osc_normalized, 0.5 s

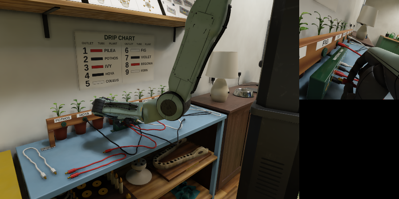R 565 -134 835, 26 -37 -89, -27 -92 29, 0, tips 23 42 128, 25 67 131, 8 54 75, -14 52 67. Base. Camera -109 573 1263, 56 -78 -28, -81 -59 1

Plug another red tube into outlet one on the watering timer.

[0.054, -0.014, -0.189, 0.000, 0.000, 0.000, 1.00, 0.000, 0.000, 0.000, 0.000, 0.000, 0.000, 0.000, 0.000, 0.000, 0.000, 0.000, 0.000, 0.000, 0.000, 0.000]
